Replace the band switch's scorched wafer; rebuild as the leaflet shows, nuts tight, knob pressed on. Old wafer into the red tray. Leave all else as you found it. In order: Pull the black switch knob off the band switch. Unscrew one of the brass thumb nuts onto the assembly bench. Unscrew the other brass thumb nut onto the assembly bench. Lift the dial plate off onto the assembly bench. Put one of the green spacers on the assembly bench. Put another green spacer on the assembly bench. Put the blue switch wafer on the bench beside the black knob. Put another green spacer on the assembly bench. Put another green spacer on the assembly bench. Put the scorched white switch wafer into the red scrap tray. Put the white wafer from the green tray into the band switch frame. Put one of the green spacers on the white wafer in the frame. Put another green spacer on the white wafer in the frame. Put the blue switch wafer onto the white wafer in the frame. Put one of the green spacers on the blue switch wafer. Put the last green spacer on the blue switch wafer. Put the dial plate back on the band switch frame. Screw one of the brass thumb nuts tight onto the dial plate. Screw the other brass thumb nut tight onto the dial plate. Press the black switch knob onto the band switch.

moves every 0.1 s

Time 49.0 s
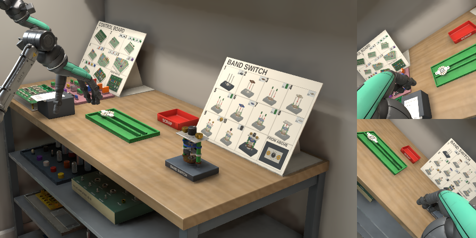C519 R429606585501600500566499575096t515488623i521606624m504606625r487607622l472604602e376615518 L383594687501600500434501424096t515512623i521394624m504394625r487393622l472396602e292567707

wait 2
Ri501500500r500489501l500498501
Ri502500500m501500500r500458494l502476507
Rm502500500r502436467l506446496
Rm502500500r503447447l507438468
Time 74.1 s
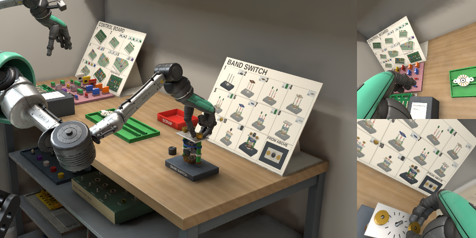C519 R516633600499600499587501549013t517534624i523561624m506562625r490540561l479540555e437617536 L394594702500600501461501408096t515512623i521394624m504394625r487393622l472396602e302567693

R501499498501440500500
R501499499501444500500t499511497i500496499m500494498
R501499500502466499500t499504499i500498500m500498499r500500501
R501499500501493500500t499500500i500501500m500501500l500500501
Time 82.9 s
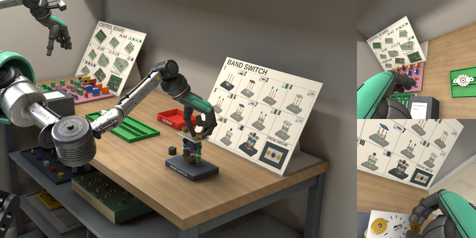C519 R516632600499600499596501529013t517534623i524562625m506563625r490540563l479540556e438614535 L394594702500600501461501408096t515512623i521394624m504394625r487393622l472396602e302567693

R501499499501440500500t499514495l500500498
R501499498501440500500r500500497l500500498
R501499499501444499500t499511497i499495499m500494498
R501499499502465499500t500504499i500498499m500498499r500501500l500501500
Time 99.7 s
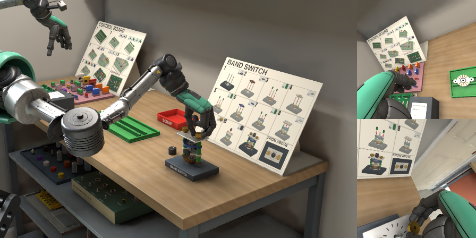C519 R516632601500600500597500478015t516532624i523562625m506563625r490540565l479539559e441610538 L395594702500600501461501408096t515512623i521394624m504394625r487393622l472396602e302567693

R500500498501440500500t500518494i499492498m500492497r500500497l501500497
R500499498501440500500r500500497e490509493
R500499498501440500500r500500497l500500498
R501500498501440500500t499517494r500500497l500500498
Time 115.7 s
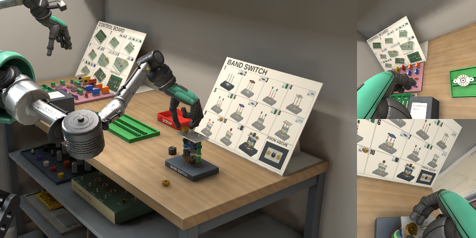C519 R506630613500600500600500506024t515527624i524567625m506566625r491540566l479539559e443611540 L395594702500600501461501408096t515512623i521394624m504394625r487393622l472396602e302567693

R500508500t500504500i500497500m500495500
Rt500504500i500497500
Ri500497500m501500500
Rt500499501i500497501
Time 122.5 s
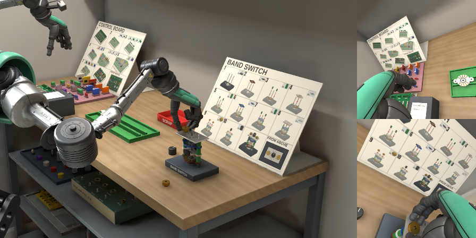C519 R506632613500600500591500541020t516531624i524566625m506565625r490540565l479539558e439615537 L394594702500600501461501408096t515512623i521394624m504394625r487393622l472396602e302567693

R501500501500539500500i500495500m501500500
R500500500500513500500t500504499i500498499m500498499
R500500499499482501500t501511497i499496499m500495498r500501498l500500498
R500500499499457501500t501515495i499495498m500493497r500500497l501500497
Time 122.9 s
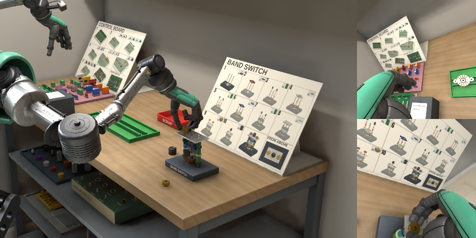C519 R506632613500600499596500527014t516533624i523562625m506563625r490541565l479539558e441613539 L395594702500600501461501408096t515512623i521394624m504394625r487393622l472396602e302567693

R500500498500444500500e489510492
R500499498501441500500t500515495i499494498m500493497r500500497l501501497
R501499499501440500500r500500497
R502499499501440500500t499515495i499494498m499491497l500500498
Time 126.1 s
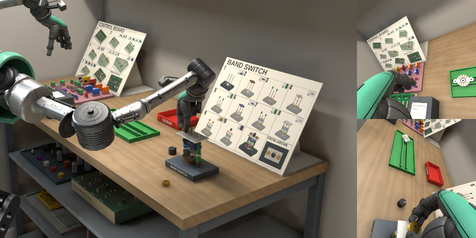C519 R506632612500600500477500597014t516533624i524561625m506562625r490542557l478542551e448608547 L394594702500600501461501408096t515512623i521394624m504394625r487393622l472396602e302567693

R500499501500505500500t501500500i500501500m500500499r500499501l500499501
R500499501500522500500t500499500m500501500e490508487
R500499501499543500500t500499500i500502500m500502500
R499500500499556500500t500499499i500502500m500503500
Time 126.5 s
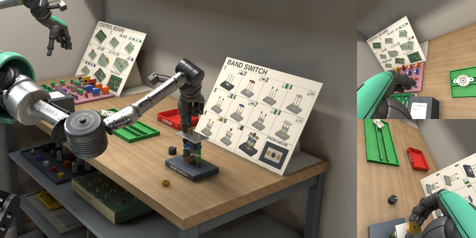C519 R507632613500600499518501598018t517530624i524562624m506564625r490541558l478541552e444611542 L395594702500600501461501408096t515512623i521394624m504394625r487393622l472396602e302567693

R498499500500559500500t500499499i500502500
R498499501501560500500
R499500502500560500500t498499501i500501501m500500501r500499509l501498507e495494492
R500500502500559500500t498502501i500497501m500497501
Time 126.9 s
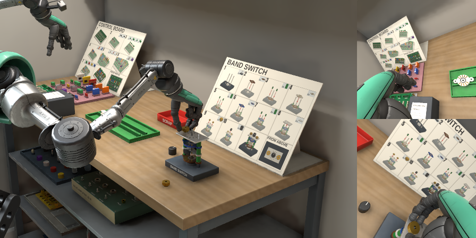C519 R506632613500600500586500551021t516529624i524565625m506566625r491540562l478539556e438614536 L394594702500600501461501408096t515512623i521394624m504394625r487393622l472396602e302567693

R501500501500558500500l501499506
R501500500500539499500t499504500i500496500m500495500
R500500500499514499500t500503499i499499499m500498499r500501500
R499500500499482501500t501509497i499497498m500497498r500500498l500500498
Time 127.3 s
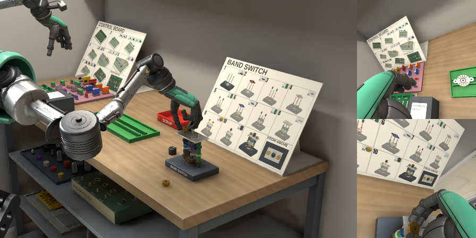C519 R506632613501600500599499512016t515531624i524562625m506564626r490540566l479539559e442611539 L395594702500600501461501408096t515512623i521394624m504394625r487393622l472396602e302567693

R499500499499457501500t502516495i499494498m499494497r500500497e488510490
R500500498500444501500t502516495i499493498m499492497l501500497
R500499499501441500500i499492498r500500497l501501497
R501499499501440500500t500515495i498491497m500491497r500500497
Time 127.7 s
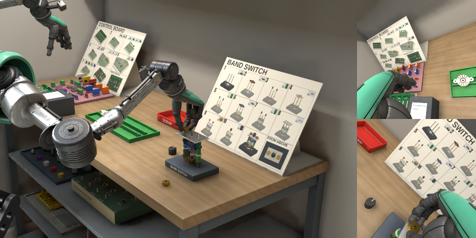C519 R506632613500600499562501579013t517534624i524561625m505562625r491540563l479540556e438615536 L394594702500600501461501408096t515512623i521394624m504394625r487393622l472396602e302567693

R501500499501440500500l500500498e515492514
R501500500501440500500r500500497l500500498
R501499500501442500500t499513496i499493498m500494498
R501499500500461500500t500506498i500497499m500498499r500500499l500501500
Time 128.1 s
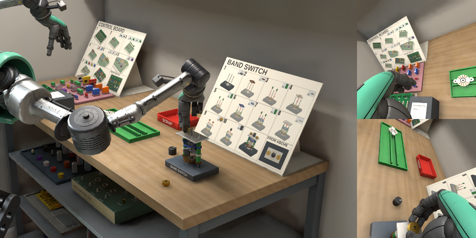C519 R507632613500600500484500599013t517533624i523560625m505562625r491540560l479540553e446610544 L394594702500600501461501408096t515512623i521394624m504394625r487393622l472396602e302567693

R500499500500487500500t500499500i500501500m500501500r500500502l500500501
R499500500499518500500i500501500r500500502
R499500500499543500500t499499500i500502500m500502500e480516477
R499500500499556500500t499499500i500502500m500503500
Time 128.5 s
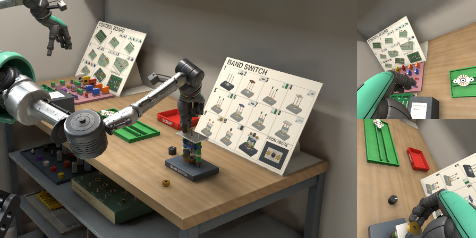C519 R507632613500600499508501600017t516531624i524562625m505563625r491540561l479540555e444611542 L395594702500600501461501408096t515512623i521394624m504394625r487393622l472396602e302567693

R499499501500559500500t500498500i500503500m500504500
R499500501500560500500m500502500
R499500502500560499500t499501500i500499500m501499500r499500505l500499505e494495491
R500500502500559499500t499504500i500496500m501496500e506495505
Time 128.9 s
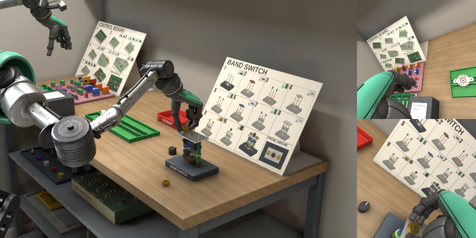C519 R506632613500600500586500551020t516530624i524564625m506565625r490539564l479539557e438614536 L394594702500600501461501408096t515512623i521394624m504394625r487393622l472396602e302567693

R500500501500557500500m501496500
R501498501500539500500t499500500i500499500m500498500r500501501
R500500500499514500500t500505499i499499500m500497499r500501499
R499500499499482500500t502512496i499496498m499494497r500500497l501500498
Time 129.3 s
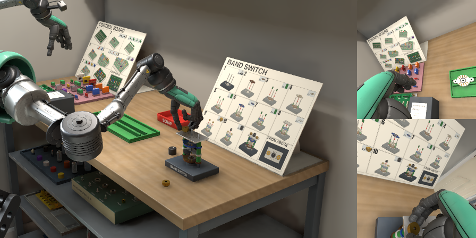C519 R506632613500600500599500512016t515532624i523561625m506564625r490540566l479539560e442612539 L395594702500600501461501408096t515512623i521394624m504394625r487393622l472396602e302567693

R499500499500457501500t503519494i499493498m499492497r500500497
R500500498500444501500t502517494m500492496r500500497l501500497
R500499498500441500500i499492498m500491497r500500497l501500497
R501499499501440500500t499515495r500500497e506498506
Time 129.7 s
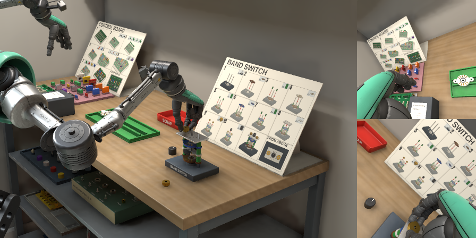C519 R506632613500600499562501578012t518535624i524561625m506563625r490540562l479539556e438616537 L394594702500600501461501408096t515512623i521394624m504394625r487393622l472396602e302567693

R501499499501440500500r500500497l500500498
R501500499501440500500t498515495m500492497r500500497l500500498
R501500500501442501500t498513496i499494498m500494498
R501499500501461501500t499506498i500498499m500497499r500501500l501500500
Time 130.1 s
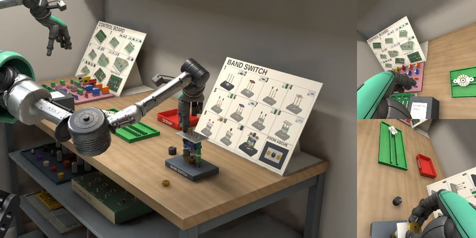C519 R506632613500600499493501600012t517534624i524560625m506562625r490540559l479539554e446611545 L394594702500600501461501408096t515512623i521394624m504394625r487393622l472396602e302567693

R501499500500486500500t501500500i500501500m500501500r500500502l500500501
R500500500500517500500t500499500i500501500e492507490
R499500500500543500500t499499500i500502500m500502500l500500501
R498500500500556500500t499499500i500503500m500503500
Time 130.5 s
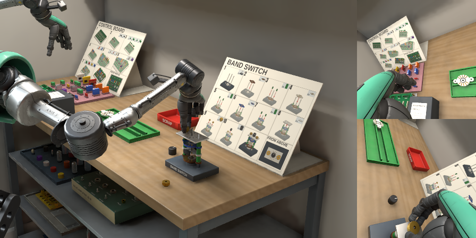C519 R507633613500600499508501600017t518531624i524562625m506564625r490540561l479539555e444612543 L395594702500600501461501408096t515512623i521394624m504394625r487393622l472396602e302567693

R499499501500559500500t500497500i500504500m500504500
R499499502500560500500m500503500e486503485
R499499502500560500500t498501500i500499500m500498500r500500505l500500505
R500500501500559500500t498504500i500496500m500495500
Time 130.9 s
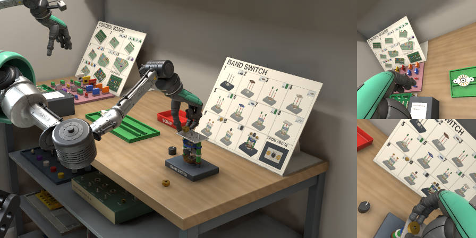C519 R506632613500600500586500551020t517530624i524565625m506566625r490540563l479539558e438615536 L394594702500600501461501408096t515512623i521394624m504394625r487393622l472396602e302567693

R501500501500558500500t498504500
R501500501500539500500t499500500i500499500m500498500l500500501
R500500500499513500500t500505498i499499499m500498498r500501500l500500499
R500500499499482500500t501513496i499496498m500495497r500500497l501500497e494501493
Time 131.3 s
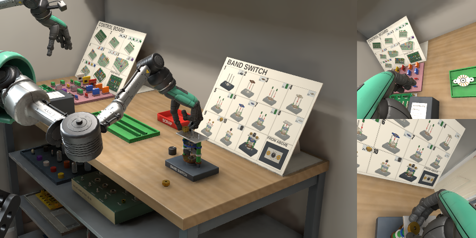C519 R506632613500600500599500512015t515532624i524562625m506564625r490540566l478539559e442612540 L395594702500600501461501408096t515512623i521394624m504394625r487393622l472396602e302567693

R499500499499457501500t502518494i499493498m500492497
R499499498500444500500r500500497l501501497
R501499498501441500500r500500497l501500497
R501499499501440500500t500514495i499493498m499491497r500500497
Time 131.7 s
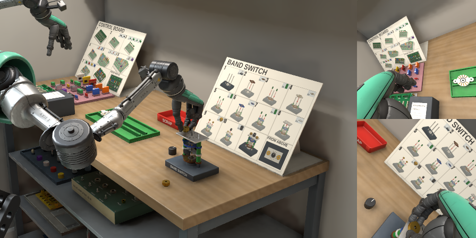C519 R506632613500600499562501578012t518535624i524561625m506563625r490540562l479539555e438616537 L394594702500600501461501408096t515512623i521394624m504394625r487393622l472396602e302567693

R501499499501440500500r500500497l500500498
R501500499501440501500t499515495m500492497r500500497l500500498e522484521
R502500499501441501500t499513495i499494498m500494497
R502499500501460500500t499505498i499498499m500498499r499500500l501500500
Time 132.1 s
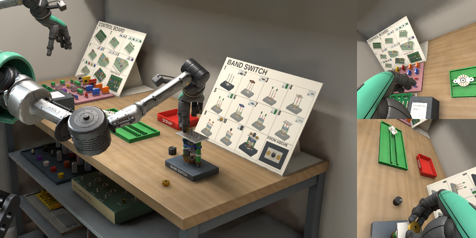C519 R506632612500600499485501599012t518534624i524561625m506562625r491540559l479539553e446610545 L394594702500600501461501408096t515512623i521394624m504394625r487393622l472396602e302567693

R501499500501486500500t500499500i500501500m500501500r500500502l500500501
R500499500500518500500t499499500i500501500m500502500
R499499500499543500500t499499500i500502500m500502500e480516477
R499499501500556500500t499498500i500502500m500503500
